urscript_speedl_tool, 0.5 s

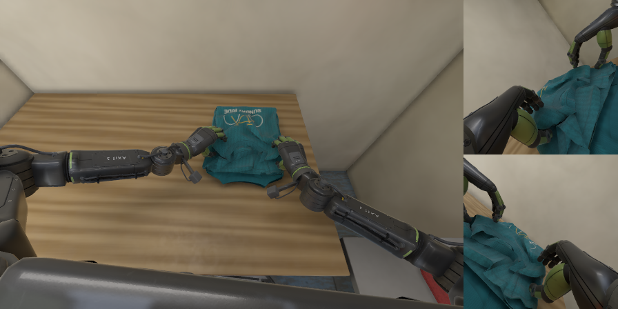R 157 541 385, -11 81 57, -15 -58 80, 47, tips 15 16 124, 21 77 125, 4 78 125, -12 78 121, -27 80 109. L -48 544 424, 38 83 40, -56 55 -62, 47, tips 15 -16 124, 21 -78 125, 4 -78 126, -13 -78 122, -28 -80 109. Base. Head 6 54. Camera 625, 0 81 58, 100 0 0

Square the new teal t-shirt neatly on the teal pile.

speedl(in_tool([0.000, 0.020, 0.022, 0.06, 0.00, 0.00]), a=5) # right
rq_move(132) # right
set_thumb([0.000, 0.000, 0.000]) # right
set_index([0.000, 0.000, 0.000]) # right
set_middle([0.000, 0.000, 0.000]) # right
set_ring([0.000, 0.000, 0.000]) # right
set_little([0.000, 0.000, 0.000]) # right
speedl(in_tool([-0.003, -0.019, 0.027, -0.09, -0.01, 0.00]), a=5) # left
rq_move(131) # left
set_thumb([0.000, 0.000, 0.000]) # left
set_index([0.000, 0.000, 0.000]) # left
set_middle([0.000, 0.000, 0.000]) # left
set_ring([0.000, 0.000, 0.000]) # left
set_little([0.000, 0.000, 0.000]) # left
set_base([0.000, 0.000, 0.000])
set_head([0.00, 0.00])
